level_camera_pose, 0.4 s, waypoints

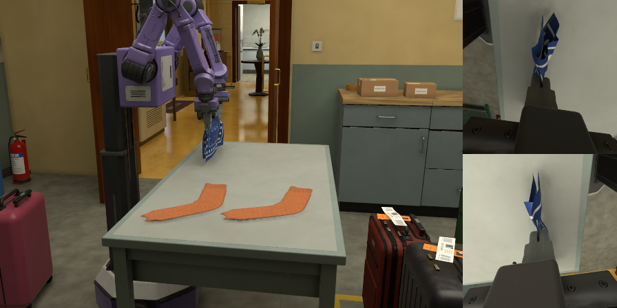R -101 375 1877, 4 98 20, -99 1 17, 2. L -64 376 2103, -3 98 -21, 99 0 -16, 2. Base. Camera 682, 0 26 97, 100 0 0
R475594719504598520401501517002 L484594776497598479599500484002 B500500500

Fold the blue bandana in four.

R481596718504598520401501517000 L490596775496598479599500484001
